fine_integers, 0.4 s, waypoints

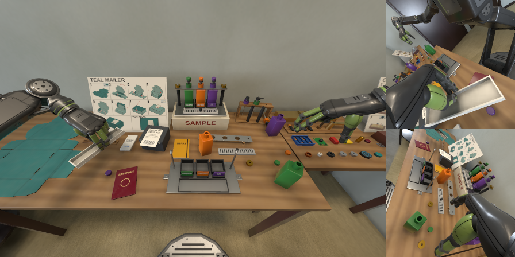R 392 -399 241, 0 0 -100, 47 88 0, 96, tips 15 -12 123, 23 106 124, 6 106 125, -10 40 66, -21 39 60. L 406 332 166, -5 -14 -99, 35 93 -15, 0, tips 15 -39 124, 24 -51 125, 7 -53 124, -10 -42 56, -22 -42 51. Base. Head 0 43. Camera 104 0 530, 73 0 -68, 0 -100 0
39165,-39942,24097,-7605,-30476,-51,9600,1506,-1228,12299,2327,10555,12428,615,10632,12533,-962,4001,6596,-2090,3896,5971,40578,33178,16576,-5535,-30638,2300,0,1467,-3907,12356,2408,-5081,12538,659,-5329,12424,-999,-4192,5650,-2190,-4161,5098,0,0,0,0,7488

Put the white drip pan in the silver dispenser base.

39175,-39965,24097,-7606,-30476,-70,9600,1492,-1200,12307,2262,10563,12425,544,10632,12533,-969,4006,6593,-2098,3870,6022,37537,22347,18301,-10705,-28895,2234,0,1711,-5533,11744,2118,-4199,12207,592,-4795,12158,-1007,-4212,5642,-2153,-4170,5065,2,-3,2,17,7491
